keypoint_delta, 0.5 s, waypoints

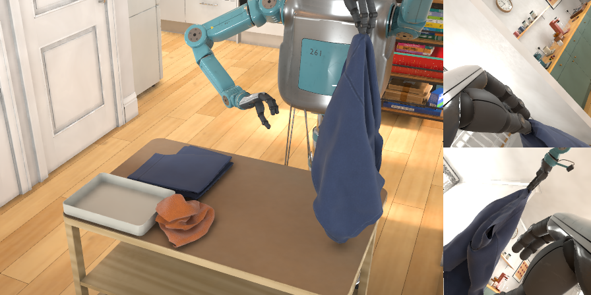R 165 812 1726, 44 47 -77, 23 -88 -41, 60, tips 15 9 124, 21 84 125, 4 84 126. L 362 421 1432, 18 90 -39, -38 43 82, 0, tips 14 -44 125, 22 -58 126, 4 -54 126. Base. Camera 1829, 0 47 88, 100 0 0

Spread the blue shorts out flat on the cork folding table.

R500500500501496498499504502t500500500i500501500m500500499 L500499501500501499500500499t502483494i499510496m501506497 B500500500
